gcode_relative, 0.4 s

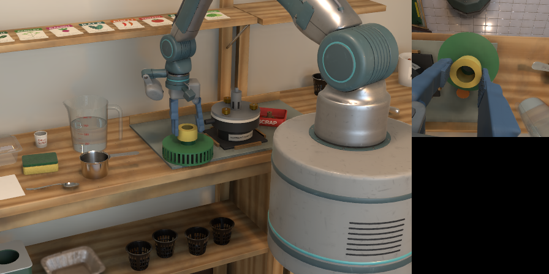R 533 317 89, 0 0 -100, -5 100 0, 55. Base. Camera -1252 515 867, 90 -14 -41, -15 -99 2

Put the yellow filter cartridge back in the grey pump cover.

G91 G1 X0.2 Y-0.1 Z20.6 A0.0 B0.0 C0.0 S49.1
